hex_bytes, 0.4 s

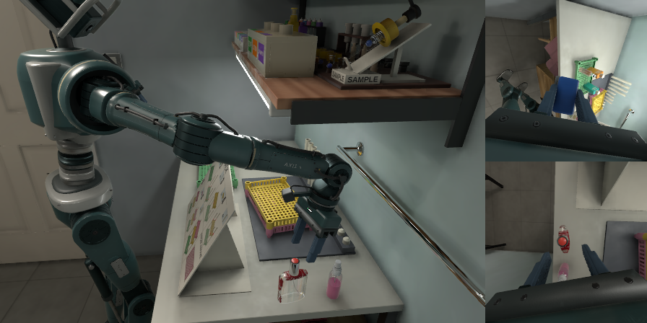R 150 512 577, -24 97 -9, -36 0 93, 59. L -450 404 1377, 57 82 -8, 81 -58 -12, 35. Base. Camera 670, 0 44 90, 100 0 0

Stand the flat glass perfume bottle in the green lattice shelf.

8267AE9047AD7FD93D75A800800800800800800FFF800800800
